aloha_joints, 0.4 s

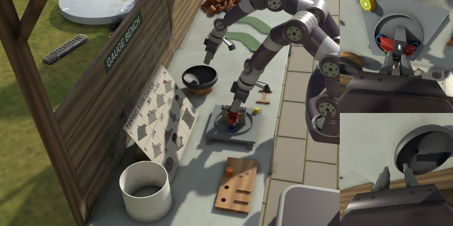R joints 7 36 22 68 -1 33 2, 617 -262 124, 33 -5 -94, 15 99 0, 39. L joints -23 4 40 104 -31 15 52, 432 65 116, 34 0 -94, 0 100 0, 23. Torso joints 718. Base. Camera 173 1443 1274, 29 -71 -64, -95 -29 -11
[-0.398, 0.076, 0.696, 1.819, -0.543, 0.261, 0.906, 0.24, 0.128, 0.636, 0.392, 1.190, -0.010, 0.581, 0.030, 0.41, 0.718, 0.000, 0.000, 0.000]

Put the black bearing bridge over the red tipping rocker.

[-0.397, 0.076, 0.697, 1.820, -0.544, 0.260, 0.907, 0.40, 0.128, 0.635, 0.391, 1.190, -0.010, 0.581, 0.029, 0.41, 0.718, 0.000, 0.000, 0.000]
